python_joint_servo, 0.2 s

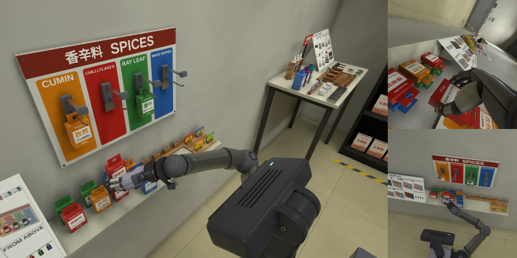R joints 111 41 100 111 -109 -47 -31, 531 47 954, 91 6 -42, -7 100 0, 54, tips 13 4 104, 18 70 105, 4 71 105, -11 71 102. Torso joints 491. Base. Camera 32 271 1522, 53 -61 -58, -73 -68 4
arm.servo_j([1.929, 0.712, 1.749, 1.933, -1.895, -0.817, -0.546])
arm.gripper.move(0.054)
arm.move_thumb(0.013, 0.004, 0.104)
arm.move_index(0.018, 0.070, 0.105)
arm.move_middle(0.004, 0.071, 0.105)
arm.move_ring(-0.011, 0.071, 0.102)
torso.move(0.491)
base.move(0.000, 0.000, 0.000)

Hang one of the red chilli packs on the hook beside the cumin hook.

arm.servo_j([2.039, 0.753, 1.826, 1.828, -1.672, -0.925, -0.706])
arm.gripper.move(0.039)
arm.move_thumb(0.013, 0.014, 0.104)
arm.move_index(0.018, 0.064, 0.105)
arm.move_middle(0.004, 0.068, 0.105)
arm.move_ring(-0.011, 0.069, 0.102)
